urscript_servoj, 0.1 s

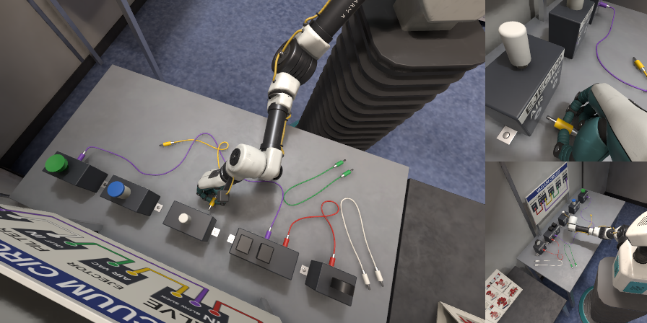R joints 14 36 66 2 -69 115, 440 -626 27, 44 0 -90, -35 -92 -17, 3, tips 19 32 107, 19 55 109, 7 45 62, -10 43 56, -22 42 51. Torso joints 449. Base. Camera 567 -541 718, -35 2 -94, 3 100 0
servoj([0.2392, 0.6342, 1.1438, 0.0426, -1.1991, 2.0071])
rq_move(247)
set_thumb([0.019, 0.032, 0.107])
set_index([0.019, 0.055, 0.109])
set_middle([0.007, 0.045, 0.062])
set_ring([-0.010, 0.043, 0.056])
set_little([-0.022, 0.042, 0.051])
set_torso([0.449])
set_base([0.000, 0.000, 0.0000])

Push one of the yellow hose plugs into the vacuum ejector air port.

servoj([0.3095, 0.6359, 1.0780, 0.0722, -1.2259, 1.8778])
rq_move(255)
set_thumb([0.019, 0.035, 0.105])
set_index([0.021, 0.046, 0.104])
set_middle([0.007, 0.044, 0.063])
set_ring([-0.011, 0.044, 0.055])
set_little([-0.021, 0.042, 0.051])
set_base([0.000, 0.000, -0.0003])
